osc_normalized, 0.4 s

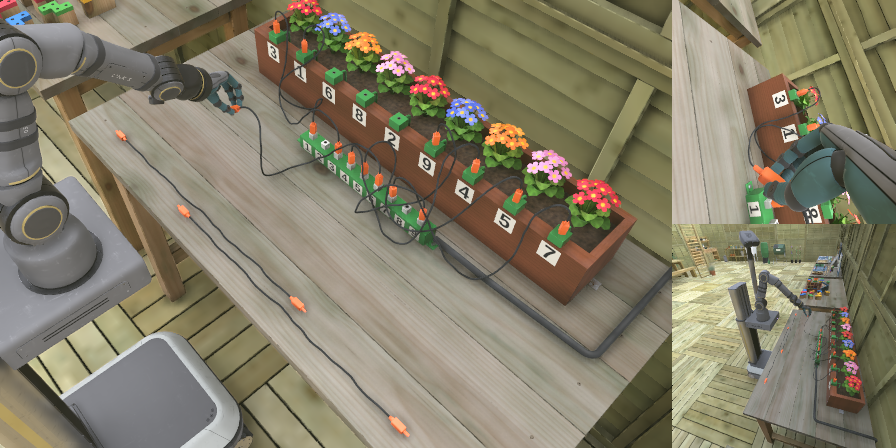R 511 79 162, 29 -23 -93, 86 48 16, 8, tips 13 28 104, 17 49 105, 3 49 105. Base. Camera 22 -801 1035, 40 45 -79, 75 -66 0

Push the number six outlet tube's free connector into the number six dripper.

[0.374, -0.384, 0.240, -0.349, -0.228, 0.178, 1.00, 0.000, 0.000, 0.000, 0.000, 0.000, 0.000, 0.000, 0.000, 0.000, 0.000, 0.000, 0.000]
